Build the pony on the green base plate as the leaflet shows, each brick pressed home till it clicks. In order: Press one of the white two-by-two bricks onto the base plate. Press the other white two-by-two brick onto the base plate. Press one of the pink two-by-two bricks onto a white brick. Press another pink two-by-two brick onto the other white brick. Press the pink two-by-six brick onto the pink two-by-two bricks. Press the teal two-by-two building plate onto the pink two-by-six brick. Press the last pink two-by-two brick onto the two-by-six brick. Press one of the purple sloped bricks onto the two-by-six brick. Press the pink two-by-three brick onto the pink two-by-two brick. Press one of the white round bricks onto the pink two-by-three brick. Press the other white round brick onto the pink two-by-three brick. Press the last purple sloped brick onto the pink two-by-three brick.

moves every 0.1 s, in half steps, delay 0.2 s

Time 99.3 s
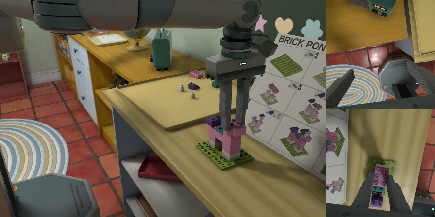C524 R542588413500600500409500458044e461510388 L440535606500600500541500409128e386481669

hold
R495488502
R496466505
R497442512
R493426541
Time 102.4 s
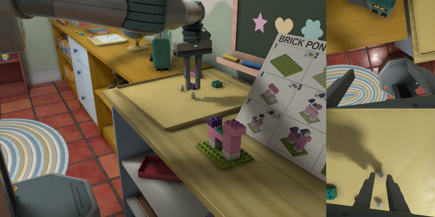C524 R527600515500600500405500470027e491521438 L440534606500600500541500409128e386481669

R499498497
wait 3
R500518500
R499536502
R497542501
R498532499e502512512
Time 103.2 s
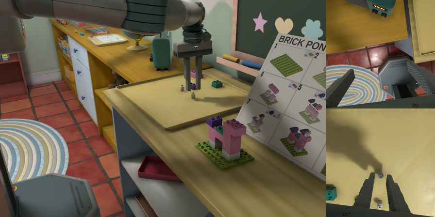C524 R527603515500600500405500470027e491522438 L440534606500600500541500409128e386481669

R498516499
hold
hold
R497498501500500500473
hold
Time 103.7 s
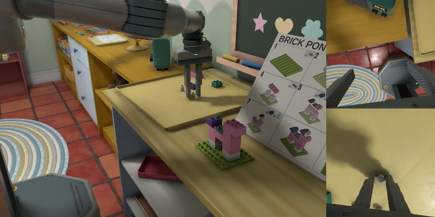C524 R527608514500600500405500470027e491524439 L440534606500600500541500409128e386481669

hold
R498498499
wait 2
R500472489
R502448475
R509434445
R512438416500498500500
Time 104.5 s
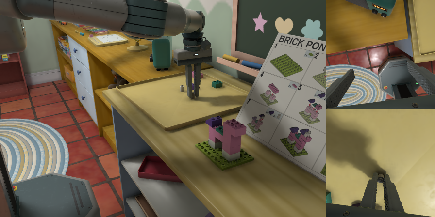C524 R527606514500600500405500470014e491522437 L441534606500600500541500409128e386481669

R516448393500496500500
R517456385499496502500
R518462383499496502500
R519464382499496502500
R519464382500496500500
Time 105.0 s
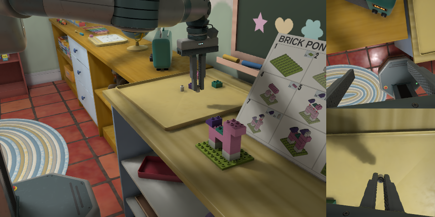C524 R530594494500600500405500468014e485516420 L440534606500600500541500409128e386481669

R519464382500496500500e463474434
R518464383500496500500e465476441
R518464383498496499500
R518466383498496499500
R519466382498496499500
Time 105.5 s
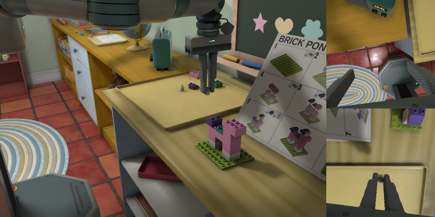C524 R535586467500600501406500465014e476511404 L441534606500600500541500409128e386481669

R517466381500496500500
R518464383500496500500
R518466383498496499500
R518468383498496499500
R517476381498496499500
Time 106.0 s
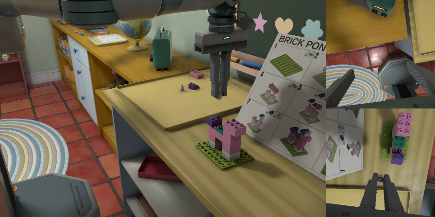C524 R539580443500600501407500462014e469509395 L441534606500600500541500409128e386481669

R516486383498496499500
R514506402498496499500
R510524426498496499500
R505532459
R501528483
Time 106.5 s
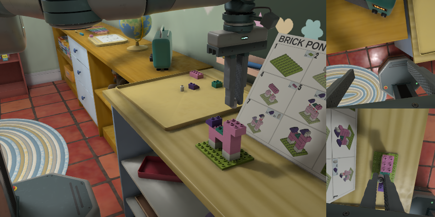C524 R544576418500600501409500459014e463508389 L441534606500600500541500409128e386481669

R499516497
hold
hold
hold
hold
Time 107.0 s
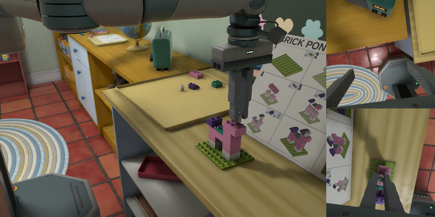C524 R545582412500600500409500458014e463510389 L441534606500600500541500409128e386481669

hold
R497496503
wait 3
R496504498500498500500
R496512498e503498503
R496516498
R497512501501500498500
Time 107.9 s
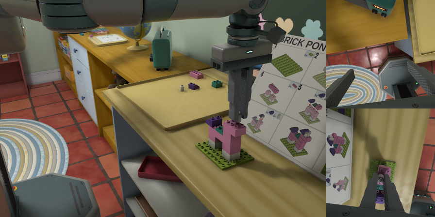C524 R544582413500600500409500458014e462510389 L441534606500600500541500409128e386481669

R497508501
hold
hold
R497506501
R497502501500500500513
hold
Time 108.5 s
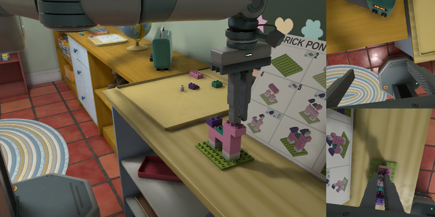C524 R544583412501600500409501458014e462509389 L440534606500600500541500409128e386481669

hold
hold
R497490503
R497468507
R495446517
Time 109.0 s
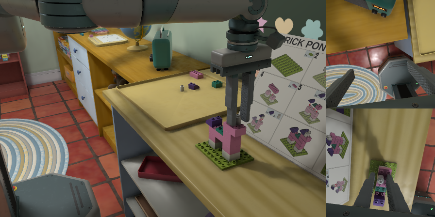C524 R544584412500600500409500458027e462509388 L441534606500600500541500409128e386481669

R487442551500502500500
R478456586
R473480613500504500500
R472498621
R471512623501504503500
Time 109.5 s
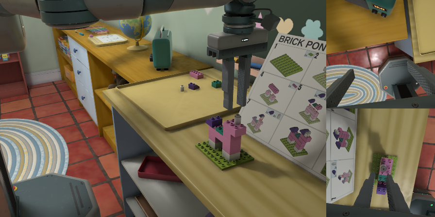C524 R542575423501600500409501459027e463507390 L440534606500600500541500409128e386481669

R471518623e536502537
R471522623502504501500
R471522623
R469522622500504500500
R470522620500504500500
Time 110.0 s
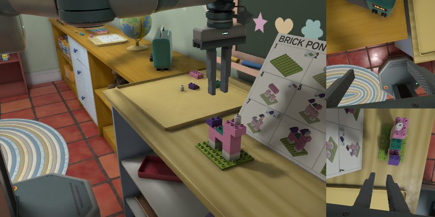C524 R537578447500600500408500461027e469508395 L441534606500600500541500409128e386481669

R472522621
R472522621502504501500
R471522623
R471522623502504501500e546510579
R471522623
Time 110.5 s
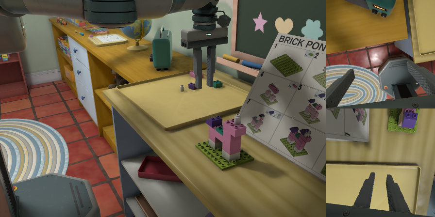C524 R530584476500600500407500464027e480512410 L441534606500600500541500409128e386481669

R472522621500504500500
R472522621500504500500
R472524621
R472524621501504498500
R471526618
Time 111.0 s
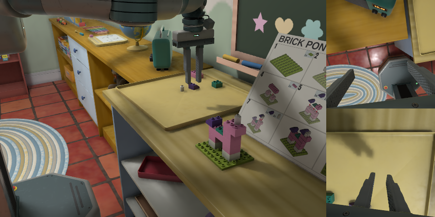C524 R525589504499600499406499467027e489515429 L441534606500600500541500409128e386481669

R473528613501504498500
R475532603
R480534581502504501500
R484534556
R492522529
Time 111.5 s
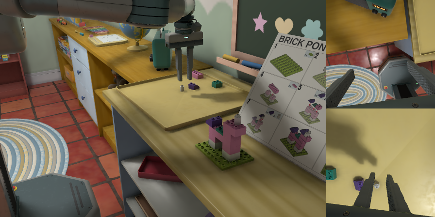C524 R519596529500600499405500469027e494520450 L440534606500600500541500409128e386481669

R495510511
R499500502501500498500
hold
hold
hold
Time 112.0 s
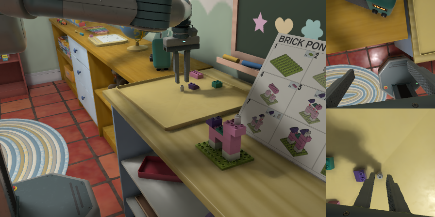C524 R518600534500600500405500470027e494522453 L440534606500600500541500409128e386481669

hold
R499498497
hold
hold
R499498497
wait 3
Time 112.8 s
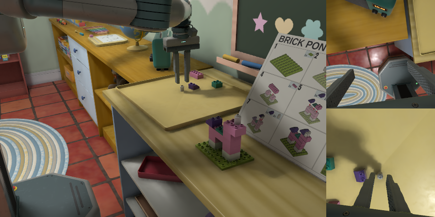C524 R518600534500600500405500470027e494522453 L440534606500600500541500409128e386481669

R498518499
R498536499
R498542499
R498532499
R498516499
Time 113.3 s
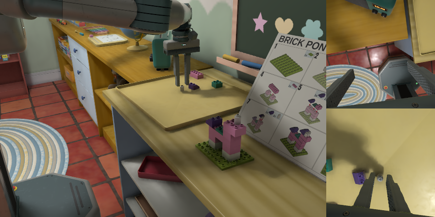C524 R518605534500600500405500470027e494525453 L440534606500600500541500409128e386481669

R498506499
hold
R498498499500500500473
hold
hold
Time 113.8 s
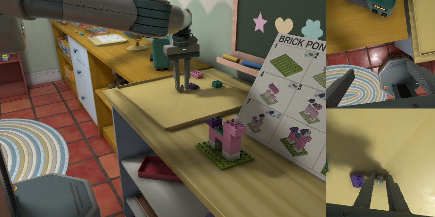C524 R518608534500600500405500470019e493526453 L440534606500600500541500409128e386481669

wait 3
R501470494
R503444484500504500500
R509424449500516500500e499456456
R511426415500528500500
R515438385500538500500
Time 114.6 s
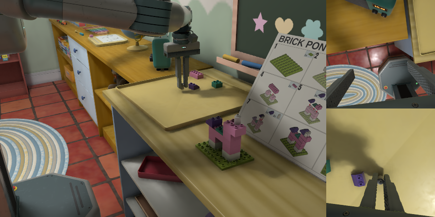C524 R519602532500600500404500471014e494522450 L441534606500600500541500409128e386481669

R518452373500542500500
R521464367499542502500
R521470365499542502500
R520474365499542502500
R520474365500542500500
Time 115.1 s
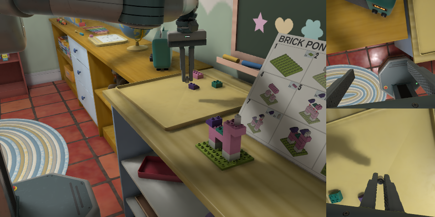C524 R523590507500600500400500500014e488516426 L440534606500600500541500409128e386481669

R521474367498542499500
R521474365498542499500e455480422
R521474367498542499500
R520474365500542500500
R519474366500542500500
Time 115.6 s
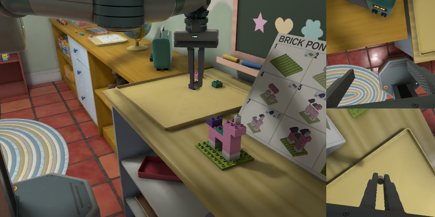C524 R528585477500600500405500533014e477512406 L441534606500600500541500409128e386481669

R521474365500542500500
R521474367498542499500
R521474367498542499500
R519474366498542499500
R519474366498542499500
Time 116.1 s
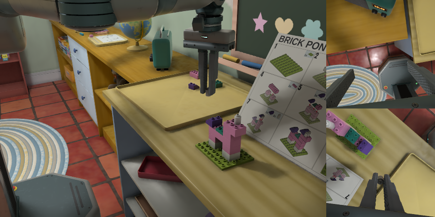C524 R533580447500600501421499561014e465509392 L441534606500600500541500409128e386481669

R519478366498542499500
R519486371498542499500
R515506395498542499500
R510524426498540499500
R506530461498528499500
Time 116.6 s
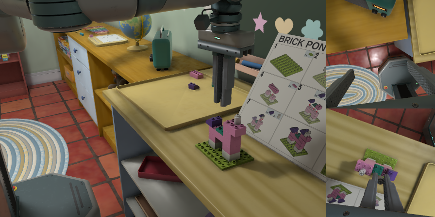C524 R537576420500600500442499582014e459508385 L441534606500600500541500409128e386481669

R500526485
R498514499
R497506501
hold
hold
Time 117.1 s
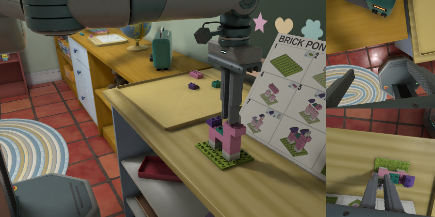C524 R539581410500600500459500591014e457509384 L441534606500600500541500409128e386481669

hold
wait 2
R497496503
R496496505
hold
hold
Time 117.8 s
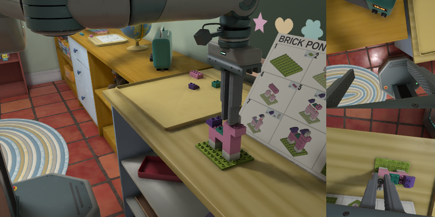C524 R539581410500600500459500591014e457510384 L441534606500600500541500409128e386481669

hold
R504496502e508492506
R507496503e512496512
R507502503e511496509
R501508503e508504508
R497514501
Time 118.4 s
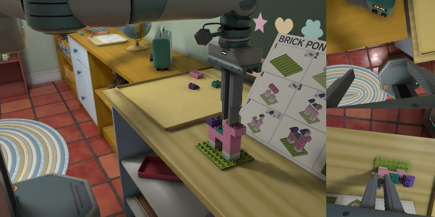C524 R540581410500600500459500591014e459509385 L441534606500600500541500409128e386481669

R496514500
R496516500
hold
hold
R498506499
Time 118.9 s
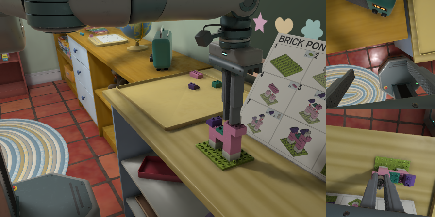C524 R540582410501600500459500591014e458509385 L440534606500600500541500409128e386481669

R498496499
R498492499
R498490499
R494490499
R489492500
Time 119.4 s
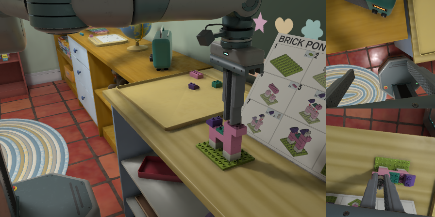C524 R540582410500600500459500591014e459509385 L441535606500600500541500409128e386481669

R489496500
hold
hold
hold
hold
R503498503
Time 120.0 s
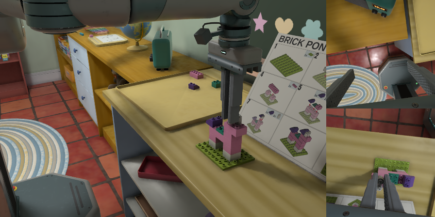C524 R539581410500600500459500591014e458509384 L441534606500600500541500409128e386481669

R507498505500498500500
R507504505
R503510503
R499514502
R497512501
R496510500
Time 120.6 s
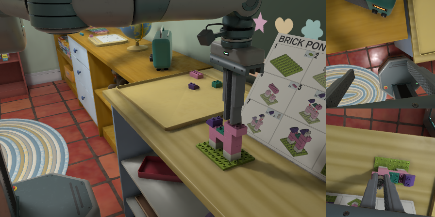C524 R540583410500600500458500591014e459509386 L441534606500600500541500409128e386481669

hold
hold
R497508501500498500500
hold
hold
R497506501
